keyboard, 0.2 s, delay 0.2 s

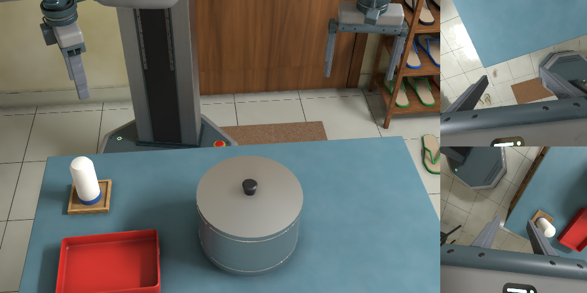R -326 748 949, 0 100 0, 43 0 -90, 65. L 304 758 992, 0 100 0, -99 0 10, 128. Base. Camera 965, -1 71 71, 100 2 0

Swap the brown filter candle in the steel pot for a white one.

B 26 51 0.0
